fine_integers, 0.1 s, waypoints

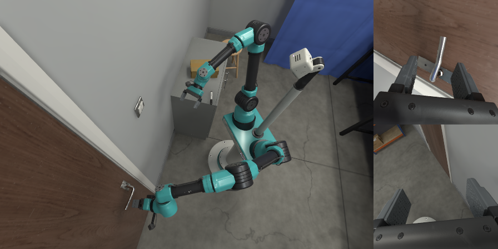R 464 -238 366, 69 50 -52, 55 -83 -8, 94. L 915 209 246, 79 -36 -50, 45 -23 86, 58. Camera 705 349 1320, -17 -42 -89, -94 35 1
46367,-23848,36578,-23882,-6549,-12973,9400,91480,20872,24605,18403,11611,6895,5800

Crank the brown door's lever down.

46367,-23862,36585,-23874,-6551,-12970,9400,91965,20773,24599,18503,11427,7012,5800
